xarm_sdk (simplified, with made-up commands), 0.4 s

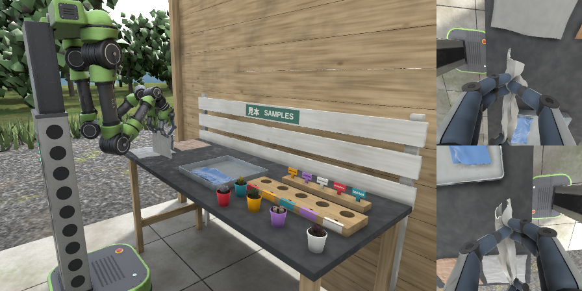R 420 -81 993, 0 0 -100, -100 -1 0, 0, tips 0 -5 141, 12 6 144, -12 7 144. L 419 80 992, 0 0 -100, 100 1 0, 0, tips 0 6 142, 12 -5 144, -12 -5 144. Base. Camera -247 -1469 1320, 57 78 -25, 81 -59 -1
right.set_servo_cartesian([419.8, -81.0, 992.7, -180.0, 0.1, -89.7])
right.set_gripper_position(0)
right.move_thumb(0.0, -5.2, 141.4)
right.move_index(11.5, 6.2, 144.3)
right.move_middle(-11.5, 6.6, 144.4)
left.set_servo_cartesian([419.2, 80.1, 992.4, 179.9, -0.2, 90.4])
left.set_gripper_position(0)
left.move_thumb(0.0, 5.8, 141.6)
left.move_index(11.5, -5.2, 143.7)
left.move_middle(-11.5, -5.2, 143.6)
base.move(0.0, 0.0, 0.0)

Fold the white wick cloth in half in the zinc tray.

right.set_servo_cartesian([416.8, -82.0, 973.9, -180.0, 0.1, -89.7])
right.move_thumb(0.0, 15.5, 128.9)
right.move_index(11.5, -11.2, 135.1)
right.move_middle(-11.5, -11.2, 135.3)
left.set_servo_cartesian([416.2, 79.1, 973.6, 179.9, -0.2, 90.4])
left.move_thumb(0.0, -14.8, 128.7)
left.move_index(11.5, 11.0, 135.5)
left.move_middle(-11.5, 11.4, 134.8)
base.move(-0.1, -0.2, 0.0)
